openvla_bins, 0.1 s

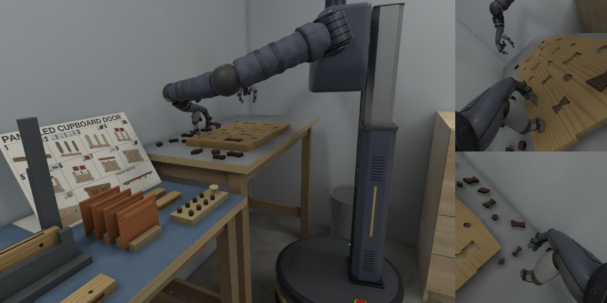R 113 -283 1583, 5 96 27, -95 -3 30, 50, tips 15 14 124, 23 80 125, 6 79 125, -10 40 66, -21 39 60. L -105 -97 1230, 18 88 43, -55 46 -70, 50, tips 15 -14 124, 23 -79 125, 6 -79 125, -10 -40 66, -22 -39 60. Base. Camera 1133, -5 -96 -27

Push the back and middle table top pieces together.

128 128 128 128 128 128 133 128 128 128 128 128 128 128 128 128 128 128 128 128 128 128 129 129 128 128 130 128 133 128 128 128 128 128 128 128 128 128 128 128 128 128 128 128 128 128 128
